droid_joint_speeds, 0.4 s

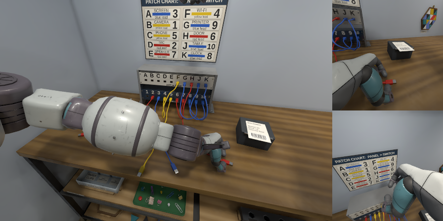R joints 157 38 -86 93 -108 94 -67, 839 -131 501, 41 34 -84, 64 -77 0, 14, tips 24 34 133, 26 83 136, 9 54 93. L joints 128 20 -108 120 -142 43 -66, 565 -255 7, -23 -51 -83, -91 41 0, 14, tips 24 -34 133, 26 -83 135, 9 -54 93. Torso joints 289. Base. Head -5 34. Camera 264 -8 457, 83 -7 -56, -9 -100 0

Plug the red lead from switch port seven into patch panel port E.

[0.01, 0.00, 0.00, -0.01, 0.00, 0.00, -0.01, 0.89, 0.000, 0.000, 0.000, 0.000, 0.000, 0.000, 0.000, 0.000, 0.000, 0.00, 0.00, -0.02, -0.01, -0.02, -0.01, 0.01, 0.88, 0.000, 0.000, -0.002, 0.001, 0.007, -0.002, 0.000, 0.000, 0.000, -0.005, 0.000, 0.000, 0.000, 0.00, 0.00]
